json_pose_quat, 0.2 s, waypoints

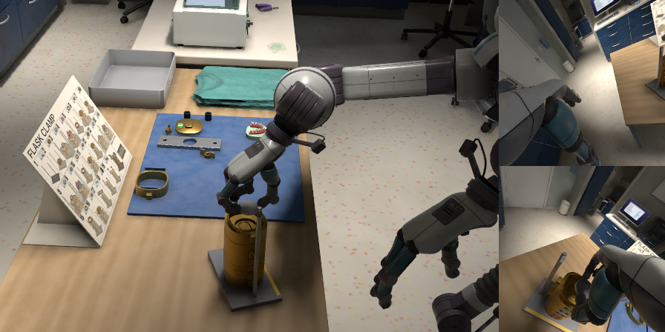R 740 149 202, -1 0 -100, 95 30 -1, 21, tips 25 29 134, 25 86 135, 9 55 79. L 476 492 321, 1 0 -100, -92 -39 -1, 119, tips 22 14 152, 30 -130 154, 6 -130 154. Base. Camera 792 1243 1019, -4 -84 -54, -100 2 4
{"right": {"position": [0.740, 0.149, 0.202], "rotation": [0.005, -0.589, -0.808, 0.005], "gripper": 0.021, "thumb": [0.025, 0.029, 0.134], "index": [0.025, 0.086, 0.135], "middle": [0.009, 0.055, 0.079]}, "left": {"position": [0.476, 0.492, 0.321], "rotation": [0.002, -0.833, 0.553, -0.003], "gripper": 0.119, "thumb": [0.022, 0.014, 0.152], "index": [0.030, -0.130, 0.154], "middle": [0.006, -0.130, 0.154]}, "base": [0.000, 0.000, 0.000]}

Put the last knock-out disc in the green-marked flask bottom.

{"right": {"position": [0.745, 0.151, 0.193], "rotation": [0.003, -0.589, -0.808, -0.002], "gripper": 0.005, "thumb": [0.025, 0.039, 0.130], "index": [0.027, 0.076, 0.132]}, "left": {"position": [0.475, 0.491, 0.322], "rotation": [0.001, -0.833, 0.553, -0.004]}}
